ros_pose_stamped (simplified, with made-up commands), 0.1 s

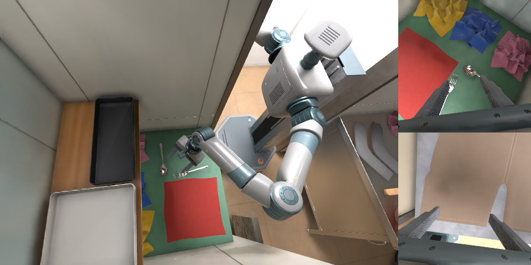R 492 -240 929, 0 0 -100, 0 -100 0, 128. L 665 318 937, 39 12 -91, 65 -74 18, 80. Base. Camera 697 551 1850, -16 -38 -91, -98 14 12
right_pose: {position: {x: 0.4921, y: -0.2396, z: 0.9294}, orientation: {x: 1.000, y: 0.000, z: -0.001, w: 0.001}}
right_gripper: {position: 0.1280}
left_pose: {position: {x: 0.6646, y: 0.3176, z: 0.9366}, orientation: {x: 0.910, y: 0.360, z: 0.206, w: 0.016}}
left_gripper: {position: 0.0800}
base: {forward: 0.0000, left: 0.0000, turn_left: 0.000}

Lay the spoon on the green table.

right_pose: {position: {x: 0.4922, y: -0.2394, z: 0.9294}, orientation: {x: 1.000, y: 0.000, z: -0.001, w: 0.000}}
left_pose: {position: {x: 0.6751, y: 0.3030, z: 0.9258}, orientation: {x: 0.880, y: 0.442, z: 0.174, w: 0.022}}
left_gripper: {position: 0.0730}
